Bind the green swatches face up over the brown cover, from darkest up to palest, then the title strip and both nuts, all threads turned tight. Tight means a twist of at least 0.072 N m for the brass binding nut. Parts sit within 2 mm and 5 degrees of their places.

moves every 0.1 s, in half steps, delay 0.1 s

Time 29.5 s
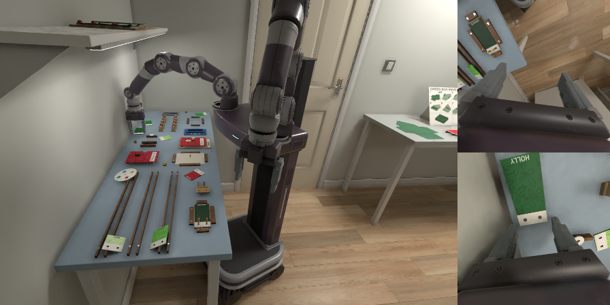C529 R370641556500600500598500522063e423540543 L521594377500600500589500455094e537485422

R503512499
R503504499
hold
hold
hold
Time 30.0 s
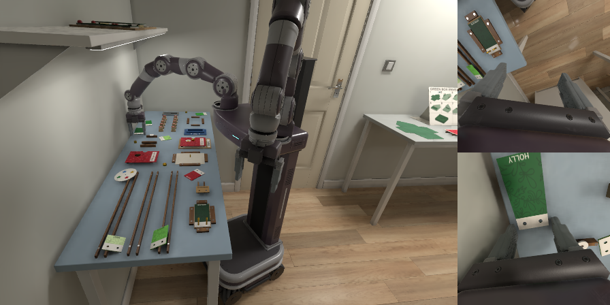C529 R370644556500600500598500522063e422543543 L521594377500600500589500455094e537485422

R503498499500498500484
hold
R503498499500500500500
hold
hold
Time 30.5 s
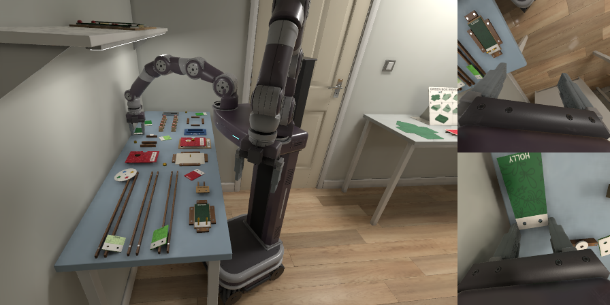C529 R370644556500600500598500522051e422543543 L521594377500600500589500455094e537485422

R502498501500500500493
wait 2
R502484501
R503468499
R508448495
R519434488
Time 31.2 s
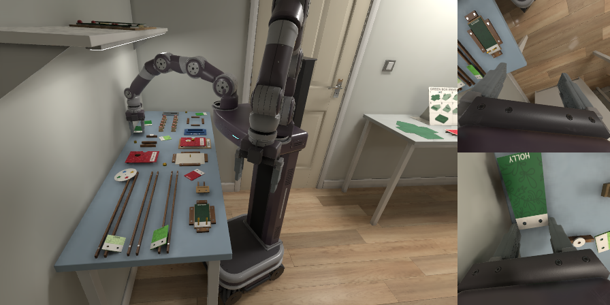C529 R370641556500600500598500522051e423540543 L521594377500600500589500455094e537485422

R540432478
R561440468500502500500
R587460453
R604478441499502497500
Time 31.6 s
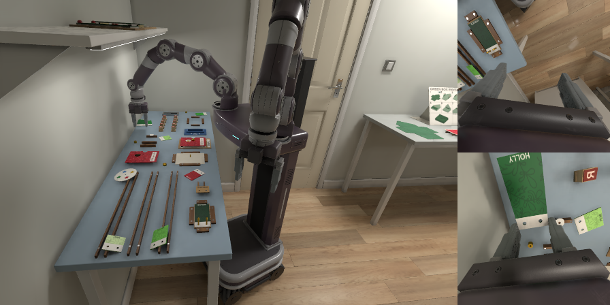C529 R377629552499600500598501521051e428525540 L521594377500600500589500455094e537485422

R614490433499502497500
R617496428
R617498425499504497500
R613498423
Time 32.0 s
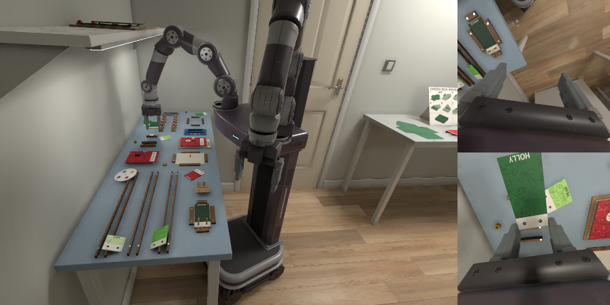C529 R402626537499600501598501520051e438511533 L521594377500600500589500455094e537485422

R610498416
R605498413498502499500
R601498408498504499500
R597498403e531482429 Le500502500
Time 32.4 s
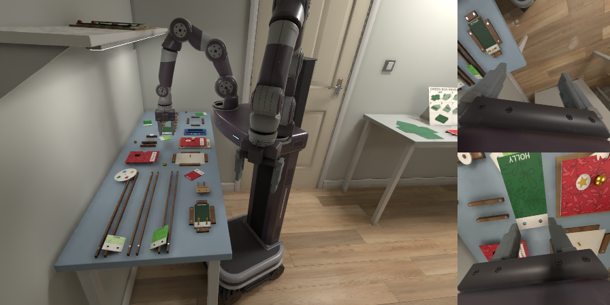C529 R424626519499600501598501517051e447504523 L522594377500600500589500455094e537485422

R587500397498502499500
R580500392498502499500
R571500384499502497500
R565500380499502497500
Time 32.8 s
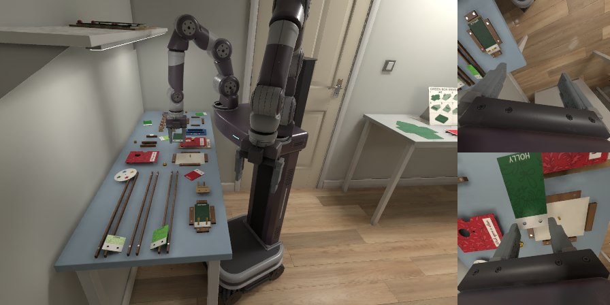C529 R440626501499600501599501516051e455501507 L522594377500600500589500455094e537485422

R555500376498504499500
R548500372
R540500369
R534500368497502498500
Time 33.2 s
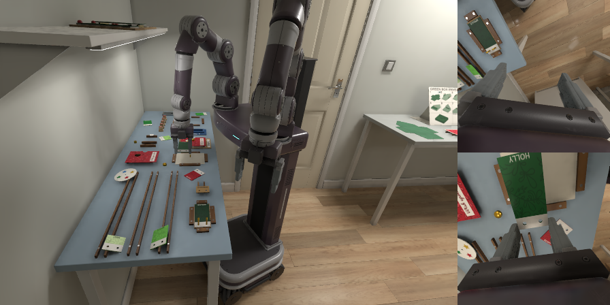C529 R453626472499600501599501514051e465502489 L522594377500600500589500455094e537485422

R526500365497504498500
R521500366
R518500367498502499500
R515500365498502499500
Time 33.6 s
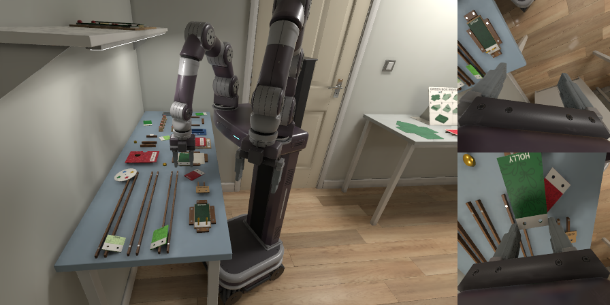C529 R458626444500600501599500512051e472507475 L522594377500600500589500455094e537485422

R512500365498504499500
R509500371
R505500387497502501500
R504500408
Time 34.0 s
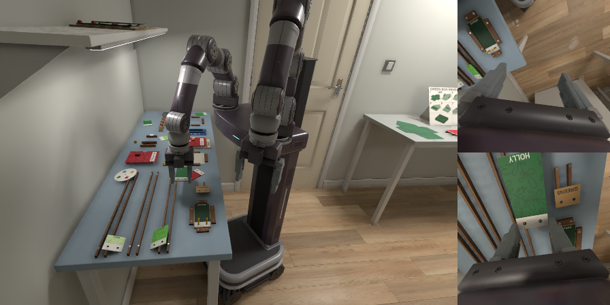C529 R461626417500600501600500510051e475517463 L522594377500600500589500455094e537485422

R505500437
R503500462
R502500482
hold
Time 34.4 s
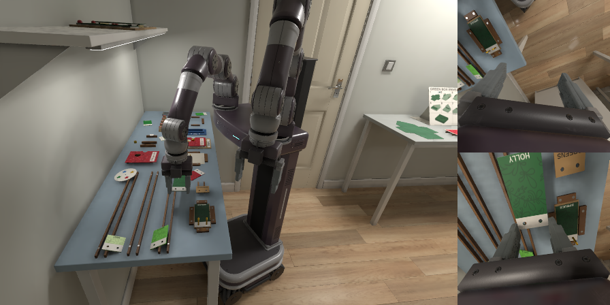C529 R461626405500600500600500509051e476525457 L522594377500600500589500455094e537485422

hold
hold
B500501500
B497509502
B493523507
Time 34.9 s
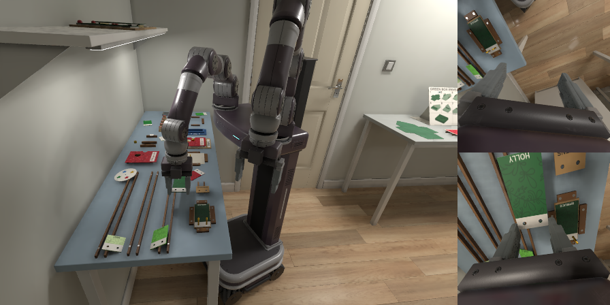C529 R462626405500600500600500509051e476525456 L522594377500600500589500455094e537485422

B489538511
B486547513
B486547513
B488538511
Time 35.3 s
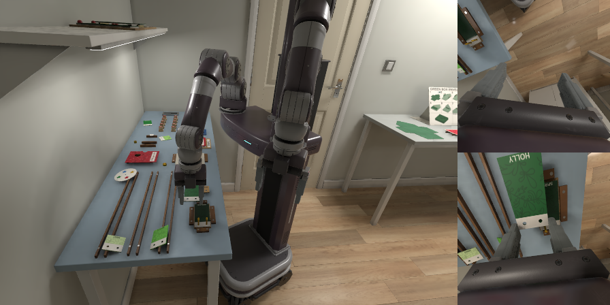C529 R477626391500600500599500512051e488525445 L538594365500600500591500458094e550485412

B493523507
hold
hold
R494498506498502499500
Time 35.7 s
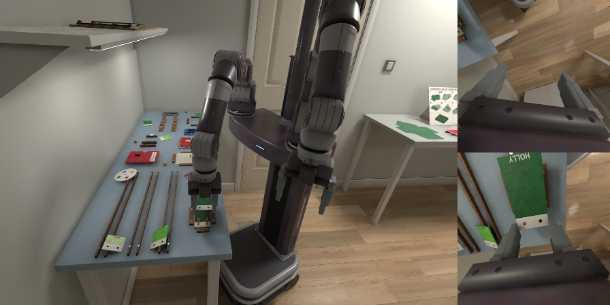C529 R485626384500600500599500514051e497525437 L547594359500600500591500459094e560485406

hold
hold
hold
hold
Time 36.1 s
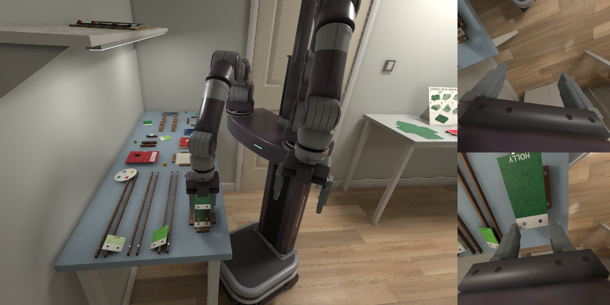C529 R485626384500600500599500513051e497525437 L546594359500600500591500459094e559485405

hold
hold
hold
R500508522
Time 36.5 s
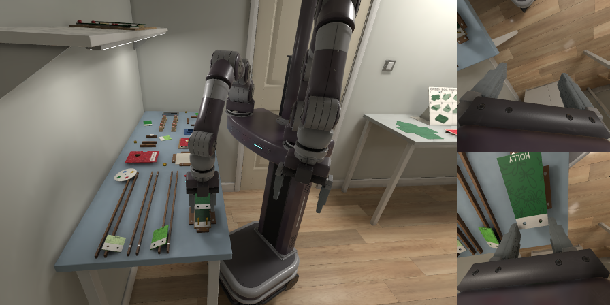C529 R484626385500600500599500513051e497525437 L546594360500600500591500459094e559485405

R496516543
R493520555501498498500
R494518551
R497510531
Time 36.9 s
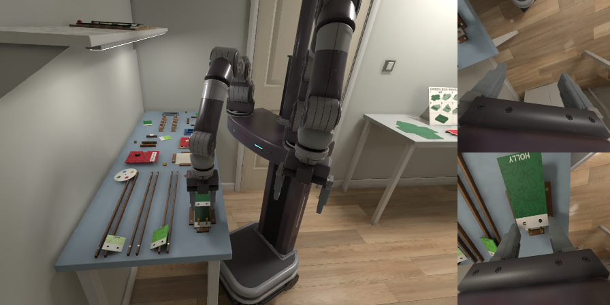C529 R483630392501600500599499514051e496523439 L546594360500600500591500459094e559485405

hold
R501498503
hold
R502498501
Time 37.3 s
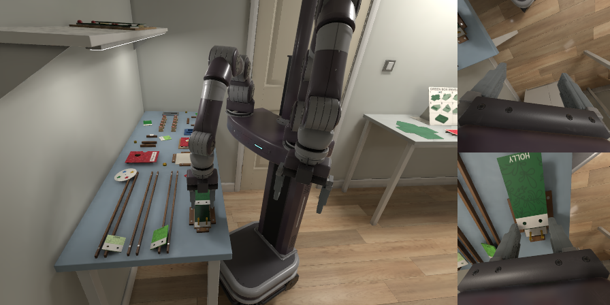C529 R483631395501600500599499514051e495522440 L546594359500600500591500459094e559485405

R502500489
R502502478
R504506464
R505506458497500501500
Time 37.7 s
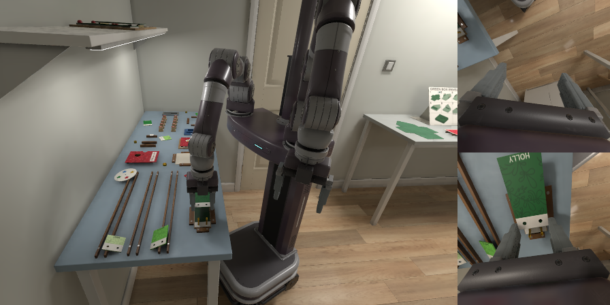C529 R483631391501600500599499514051e495524439 L546594360500600500591500459094e559485405

R505508458
R504508467
R504506479
R502504489
